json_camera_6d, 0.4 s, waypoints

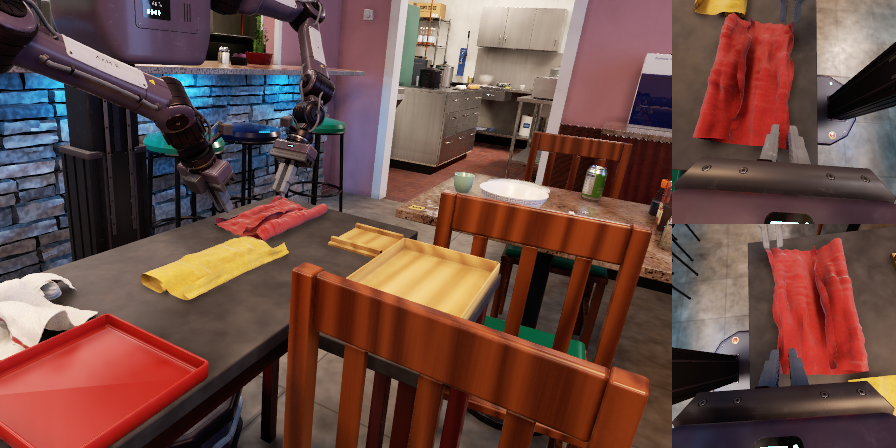R -246 -41 1068, 21 67 71, 85 23 -47, 13. L -141 -93 1244, -34 93 -15, -85 -23 47, 13. Base. Camera 379, 8 -94 -33
{"right": {"position": [-0.246, -0.041, 1.068], "rotation": [0.476, -0.705, 0.526, 0.854, 0.229, -0.466], "gripper": 0.013}, "left": {"position": [-0.141, -0.093, 1.244], "rotation": [-0.399, -0.289, -0.870, -0.853, -0.231, 0.468], "gripper": 0.013}, "base": [0.000, 0.000, 0.000]}

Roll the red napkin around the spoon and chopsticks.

{"right": {"position": [-0.255, -0.016, 1.082], "rotation": [0.471, -0.727, 0.499, 0.854, 0.234, -0.464], "gripper": 0.020}, "left": {"position": [-0.149, -0.068, 1.257], "rotation": [-0.380, -0.324, -0.866, -0.856, -0.232, 0.462], "gripper": 0.019}, "base": [0.000, 0.000, 0.000]}
